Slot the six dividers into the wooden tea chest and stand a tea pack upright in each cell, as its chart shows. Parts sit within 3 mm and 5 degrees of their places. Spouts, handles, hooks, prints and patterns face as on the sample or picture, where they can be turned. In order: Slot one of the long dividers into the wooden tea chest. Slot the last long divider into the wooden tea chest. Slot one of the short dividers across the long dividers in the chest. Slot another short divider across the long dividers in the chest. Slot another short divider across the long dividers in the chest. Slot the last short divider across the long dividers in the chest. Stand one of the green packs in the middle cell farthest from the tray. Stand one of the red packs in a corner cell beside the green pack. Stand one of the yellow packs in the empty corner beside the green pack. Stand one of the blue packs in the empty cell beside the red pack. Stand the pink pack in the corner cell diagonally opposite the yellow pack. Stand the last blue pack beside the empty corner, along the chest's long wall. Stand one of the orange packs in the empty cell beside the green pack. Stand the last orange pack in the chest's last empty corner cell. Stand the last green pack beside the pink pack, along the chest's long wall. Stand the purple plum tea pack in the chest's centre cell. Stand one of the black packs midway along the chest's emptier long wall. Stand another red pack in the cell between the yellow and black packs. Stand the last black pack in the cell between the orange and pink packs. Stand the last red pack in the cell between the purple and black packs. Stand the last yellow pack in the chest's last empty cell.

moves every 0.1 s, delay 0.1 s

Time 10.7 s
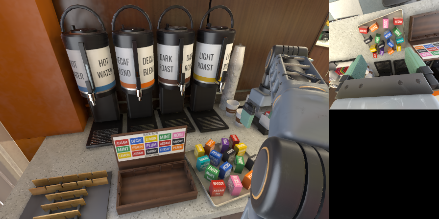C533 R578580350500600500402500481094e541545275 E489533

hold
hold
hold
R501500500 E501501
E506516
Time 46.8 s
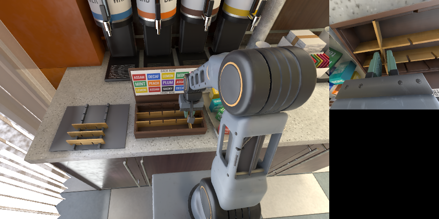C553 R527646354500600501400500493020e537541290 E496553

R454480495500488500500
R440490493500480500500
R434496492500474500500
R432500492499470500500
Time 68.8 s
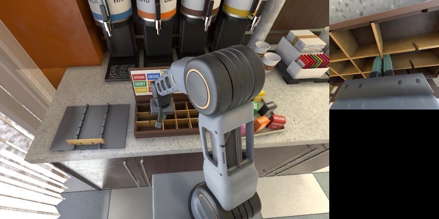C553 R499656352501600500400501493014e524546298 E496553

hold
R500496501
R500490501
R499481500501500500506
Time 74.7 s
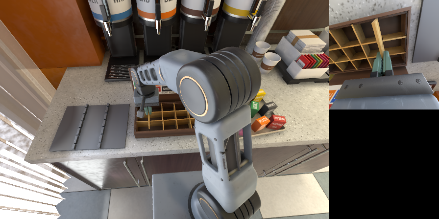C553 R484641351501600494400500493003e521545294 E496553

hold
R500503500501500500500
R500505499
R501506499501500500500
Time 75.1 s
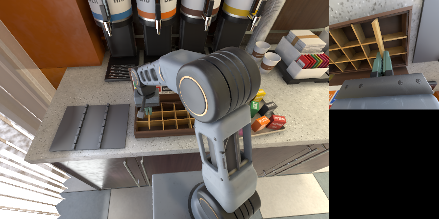C553 R484642351501600495400500493003e521545294 E496553

R500505500
R500504501
R500504501
R500504501
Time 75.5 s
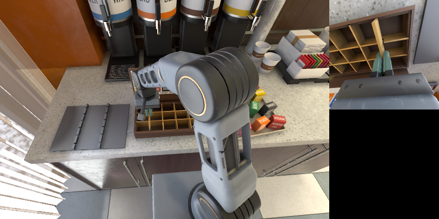C553 R484644351501600496400500494003e521545294 E496553

R500505501
R500506501499500499500
R500508500
R500510500500500500500
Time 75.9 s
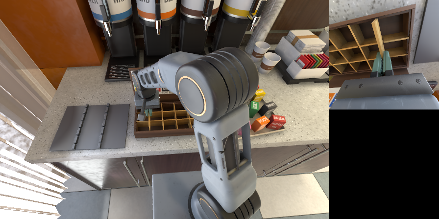C553 R484644352501600498400501494003e521545294 E496553

R500512501
R500511501498500500500
hold
hold
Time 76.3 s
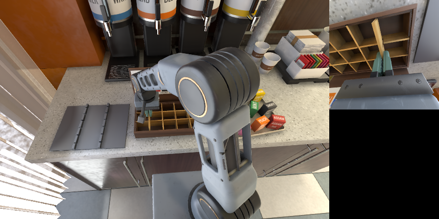C553 R484645352500600502400501494003e521545294 E496553

R500502501495500500500
R499496500494500499500
R499495500
R499498500498500500500
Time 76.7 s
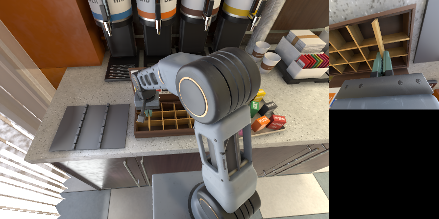C553 R484643351501600497400501494003e521545294 E496553

R499503500
R499507501
R500507500501499500500
R500506501
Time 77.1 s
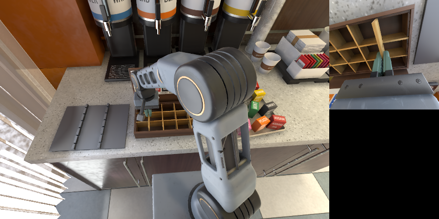C553 R483645351501600496400501494003e520546295 E496553

R500506500502500500500
R500507500
hold
hold
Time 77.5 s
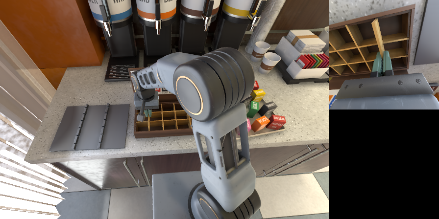C553 R483645351501600495400501494003e520546295 E496553

R500503500501499500500
R500500501500499500500
hold
R501500501
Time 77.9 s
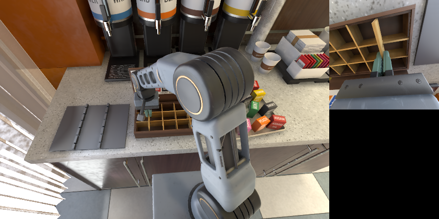C553 R484645351501600495400501493003e520546295 E496553

R500502500501500500500
R500503500502500500500
R500504500
R500504500501500500500
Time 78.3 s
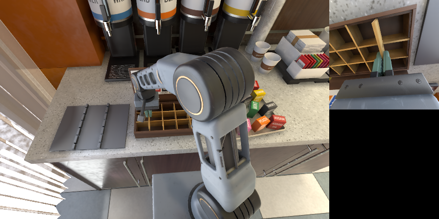C553 R484646351501600497400501493003e520546295 E496553

hold
hold
hold
R500504501502500501500
R499507501503500501500
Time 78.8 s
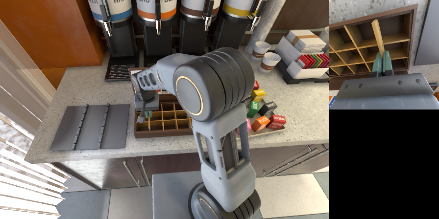C553 R484647351501600499400501493003e520546295 E496553

R499509501502500500500
R499510501
R500510501
R500509501
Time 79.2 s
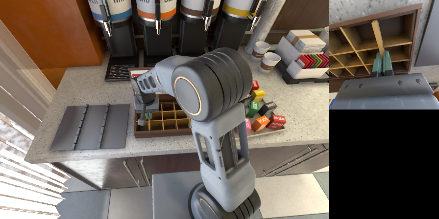C553 R484650351501600501400501493003e519546296 E496553

R500506501
hold
hold
R500506501
R500510501
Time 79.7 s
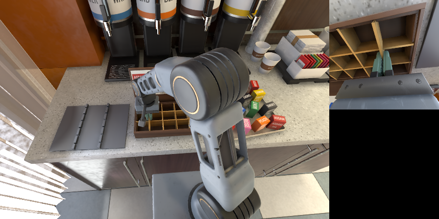C553 R484651351501600501400501493003e519547297 E496553

R500513501
R500512500
R500508500
hold
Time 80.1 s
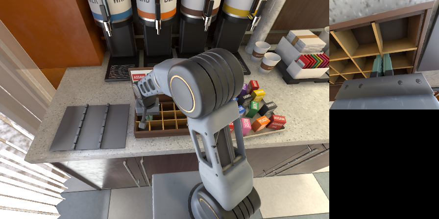C553 R484654351501600500400501493003e518548298 E496553

hold
R500506500501500500511
hold
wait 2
R500505500
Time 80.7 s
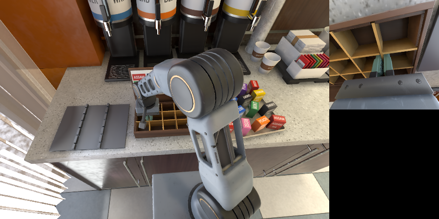C553 R484656351501600500400501493014e518548298 E496553

hold
R501495500
R500488501
R501476500500500500530
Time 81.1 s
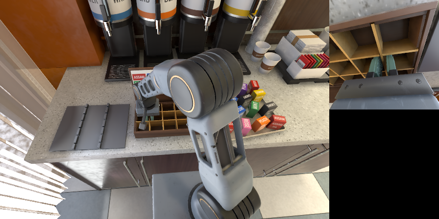C553 R484654351501600501400501493014e518547297 E496553

R504463498
R514461495500501500500
R529467491
R545479491
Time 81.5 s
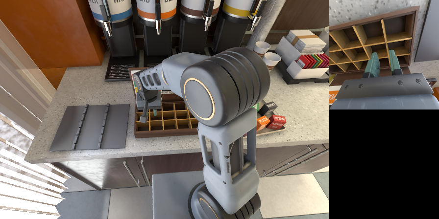C553 R490639349500600501400501494035e526542288 E496553

R558490493499501500500
R566497496
R568500500500501500500
R569500505500502499500
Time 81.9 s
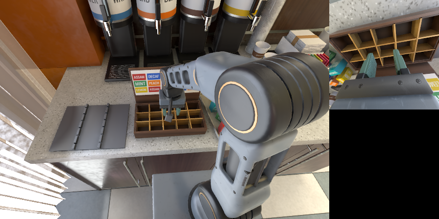C553 R515636348500600501400500495044e535538280 E496553

R568501510
R568501514
R567501519500501500500
R564501524
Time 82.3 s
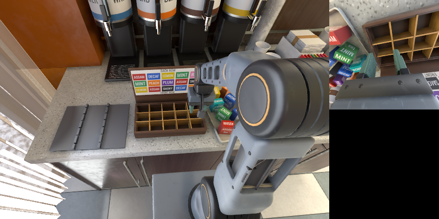C553 R543636353500600500400500497044e541538283 E496553

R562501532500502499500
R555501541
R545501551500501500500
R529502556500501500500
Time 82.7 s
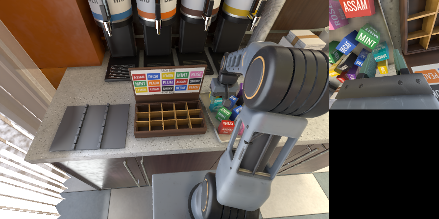C553 R567636371499600500400499499044e549544297 E496553

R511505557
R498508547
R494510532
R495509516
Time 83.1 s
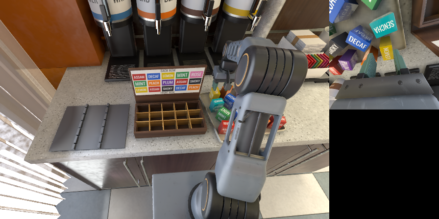C553 R568639387500600500400500500044e551554311 E496553

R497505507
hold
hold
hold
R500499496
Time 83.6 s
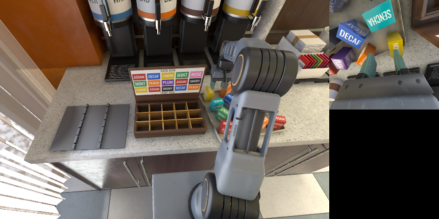C553 R567640389500600500400500500044e551555313 E496553

R501498490500498500500
R502498479500490500500
R502499468500480500500
R502499458500469500500
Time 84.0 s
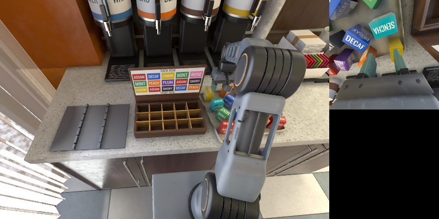C553 R567640381500600500401500485044e551550307 E496553

R503499452500463500500
R504500452500464500500
R503501458500470500500
R502502470499481500500
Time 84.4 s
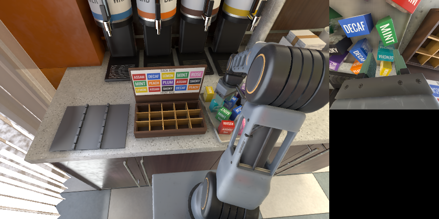C553 R569640362500600501420501441044e549542293 E496553

R501502482499491500500
R500502493
hold
R500500500
